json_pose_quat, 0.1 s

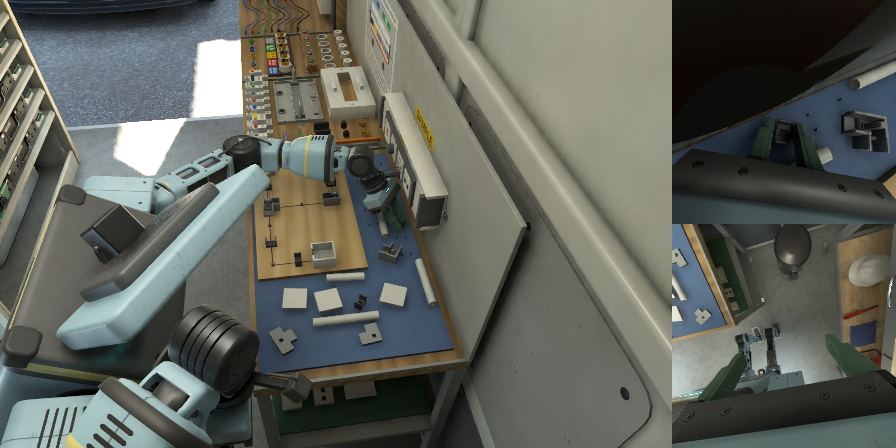R 331 -278 339, 0 0 -100, 0 -100 0, 110. L 727 365 25, 49 -36 -79, -59 -81 0, 27. Base. Camera 417 -559 1009, 10 69 -72, 99 -13 1
{"right": {"position": [0.331, -0.278, 0.339], "rotation": [0.000, -1.000, 0.000, 0.000], "gripper": 0.110}, "left": {"position": [0.727, 0.365, 0.025], "rotation": [0.102, 0.900, -0.291, 0.308], "gripper": 0.027}, "base": [0.000, 0.000, 0.000]}

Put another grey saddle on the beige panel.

{"left": {"rotation": [0.100, 0.900, -0.292, 0.307]}}
